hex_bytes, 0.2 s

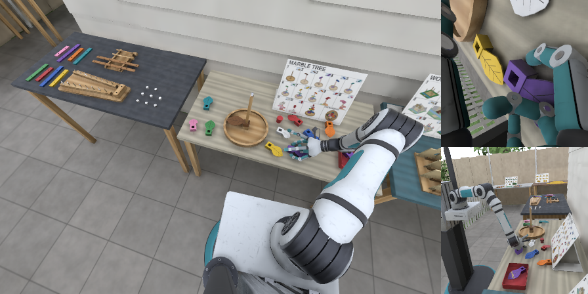R 402 904 485, -75 62 24, 29 64 -71, 93, tips 0 -107 139, 35 -11 147, -12 -17 93, -22 29 146, -97 -32 140. Camera 1649, 0 88 48, 100 0 0

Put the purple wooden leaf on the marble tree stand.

8008008008008008006A88008008007C781280680080080081F7DA80D800800800
